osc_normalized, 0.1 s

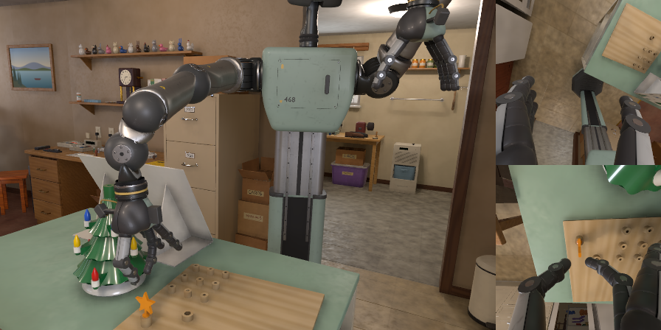R 706 -340 128, 3 9 -100, -97 25 -1, 21, tips 0 -21 145, 23 101 130, 0 18 146, -23 102 130. L 511 196 501, 0 0 -100, 0 -100 0, 126, tips 0 76 145, 23 -74 147, 0 -74 147, -23 -74 147. Base. Camera 1304 -84 471, -98 -9 -20, -9 100 2

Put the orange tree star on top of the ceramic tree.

[0.003, 0.005, -0.042, 0.000, 0.000, 0.000, 0.67, 0.000, 0.000, 0.000, 0.000, 0.000, 0.000, 0.000, 0.000, 0.000, 0.000, 0.000, 0.000, 0.000, 0.000, 0.000, 0.000, 0.000, 0.000, -1.00, 0.000, 0.000, 0.000, 0.000, 0.000, 0.000, 0.000, 0.000, 0.000, 0.000, 0.000, 0.000, 0.000, 0.000, 0.000]
